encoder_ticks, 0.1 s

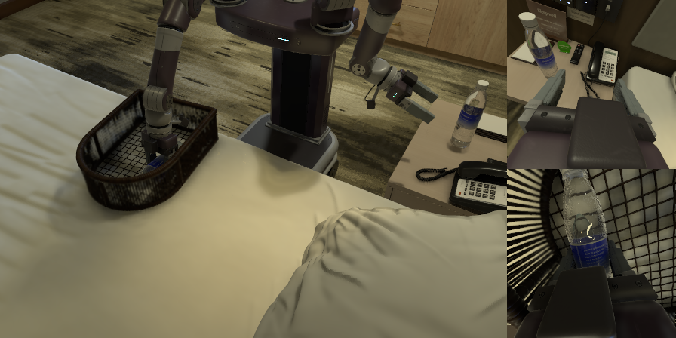R joints -13 85 -7 62 -1 28 15, 619 -64 25, 22 4 -98, -1 -100 -4, 58. L joints 48 35 35 127 47 -74 14, 166 544 194, -16 88 -45, 98 18 1, 94. Torso joints 537. Camera 1276 675 912, -62 -39 -68, -53 85 -1
1902,3009,1965,2757,2031,2364,2217,58,2598,2443,2443,3487,2582,1206,2205,94,537

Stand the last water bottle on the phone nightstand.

1902,3011,1965,2755,2033,2366,2216,48,2598,2442,2443,3488,2583,1206,2205,94,537
